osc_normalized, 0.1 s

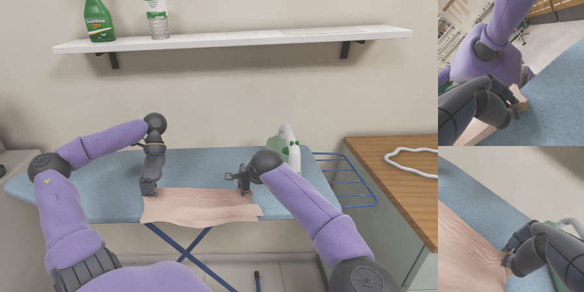R 584 255 919, -6 16 -99, 70 71 7, 0, tips 18 28 105, 26 40 106, 7 40 106. L 390 446 919, 1 1 -100, 71 70 2, 0, tips 16 -30 105, 26 -45 107, 7 -45 107. Camera 143 -130 1420, 58 63 -51, 72 -70 -5

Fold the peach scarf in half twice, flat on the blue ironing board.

[-0.044, -0.047, 0.045, 0.000, 0.000, 0.000, 1.00, 0.000, 0.000, 0.000, 0.000, 0.000, 0.000, 0.000, 0.000, 0.000, -0.046, -0.039, 0.040, 0.011, 0.002, 0.000, 1.00, 0.000, 0.000, 0.000, 0.000, 0.000, 0.000, 0.000, 0.000, 0.000]
